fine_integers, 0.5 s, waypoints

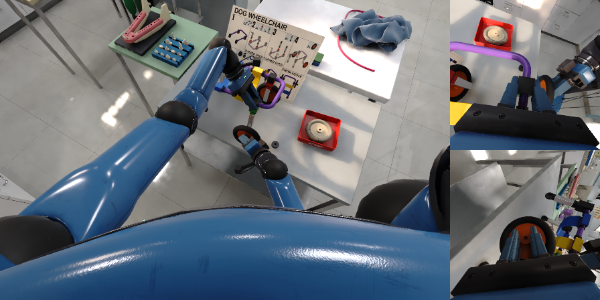R 444 -118 104, 78 25 -58, 40 52 76, 24. L 549 -163 198, -48 -54 -69, -82 56 14, 30. Base. Camera 90 -7 821, 41 -4 -91, -9 -100 0
44413,-11759,10388,9837,20955,8181,2436,54883,-16253,19809,11653,-20457,3158,2984,0,0,0

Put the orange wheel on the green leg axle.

45379,-10405,10153,9793,20982,8260,0,54922,-16162,19886,11651,-20526,3181,0,5,8,0
